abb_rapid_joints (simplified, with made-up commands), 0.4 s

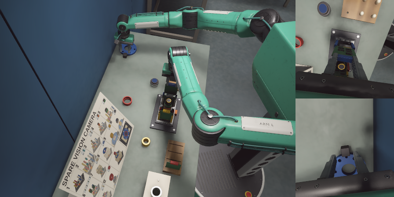R joints 43 52 -38 47 63 -81 98, 606 -676 59, 0 1 -100, 92 -40 0, 42. L joints 82 -19 -99 75 -96 81 -19, 427 -274 193, -1 -3 -100, -91 41 0, 35. Torso joints 802. Base. Camera 724 383 1115, -14 -54 -83, -98 21 3
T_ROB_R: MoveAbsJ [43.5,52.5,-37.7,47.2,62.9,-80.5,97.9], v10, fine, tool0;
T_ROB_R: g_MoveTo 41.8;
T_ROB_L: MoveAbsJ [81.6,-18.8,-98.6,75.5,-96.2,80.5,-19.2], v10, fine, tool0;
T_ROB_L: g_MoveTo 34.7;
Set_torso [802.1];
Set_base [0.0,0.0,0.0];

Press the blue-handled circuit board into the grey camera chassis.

T_ROB_L: MoveAbsJ [78.7,-19.2,-101.4,73.5,-98.1,77.9,-20.0], v100, fine, tool0;
T_ROB_L: g_MoveTo 25.0;
